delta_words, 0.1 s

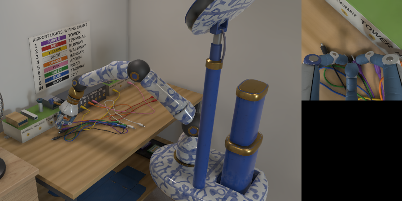R -403 937 1475, -40 91 -12, 35 27 90, 21, tips 0 -17 132, 16 9 133, 18 -10 95. Base. Camera 960, 2 46 89, 100 -4 0

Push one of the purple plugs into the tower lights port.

R left 9 down 11 cw 3 tipleft 1 close 1t500499500i500499500m499500501 B500500500
